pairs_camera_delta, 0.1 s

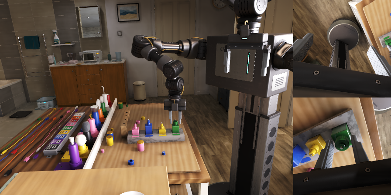R 154 128 1137, 5 95 31, 98 1 -19, 35. L 332 -92 720, 5 95 30, -72 -17 67, 110. Base. Camera 580, -5 -95 -30

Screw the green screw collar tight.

R: position x=+0 y=+0 z=+0 rotation rx=-1.5 ry=-29.5 rz=-9.4 | L: position x=+0 y=+0 z=+0 | base forward=+0 left=+0 turn_left=+0.0
